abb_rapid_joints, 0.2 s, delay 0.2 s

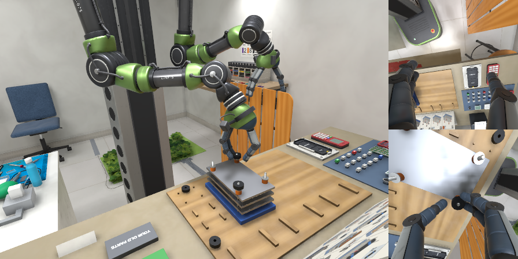R joints -31 3 89 -15 -54 -157, 490 -1 107, -1 0 -100, -98 -21 1, 26, tips 0 -20 146, 12 21 147, -12 26 148. L joints 8 -17 127 -33 -86 -129, 371 320 222, 0 1 -100, 44 90 0, 126, tips 0 75 145, 12 -74 147, -12 -74 147. Torso joints 840. Base. Camera 857 -472 429, -71 60 -37, 66 75 -7
T_ROB_R: MoveAbsJ [-31.1,2.7,88.8,-14.8,-54.4,-156.7], vmax, fine, tool0;
T_ROB_R: g_MoveTo 26.5;
T_ROB_R: Set_thumb [0.0,-19.9,145.5];
T_ROB_R: Set_index [11.5,21.3,147.2];
T_ROB_R: Set_middle [-11.5,26.0,148.0];
T_ROB_L: MoveAbsJ [7.6,-17.0,127.1,-32.6,-85.8,-128.7], vmax, fine, tool0;
T_ROB_L: g_MoveTo 126.1;
T_ROB_L: Set_thumb [0.0,75.2,145.4];
T_ROB_L: Set_index [11.5,-74.1,146.5];
T_ROB_L: Set_middle [-11.5,-74.1,146.5];
Set_torso [840.0];
Set_base [0.0,0.0,0.0];

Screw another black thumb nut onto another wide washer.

T_ROB_R: MoveAbsJ [-31.6,0.8,91.2,-15.2,-54.6,-155.9], vmax, fine, tool0;
T_ROB_R: g_MoveTo 21.9;
T_ROB_R: Set_thumb [0.0,-20.8,145.4];
T_ROB_R: Set_index [11.5,18.6,145.7];
T_ROB_R: Set_middle [-11.5,19.6,146.3];
T_ROB_L: MoveAbsJ [7.6,-17.0,127.2,-32.6,-85.8,-128.8], vmax, fine, tool0;
Set_base [0.2,0.2,0.0];
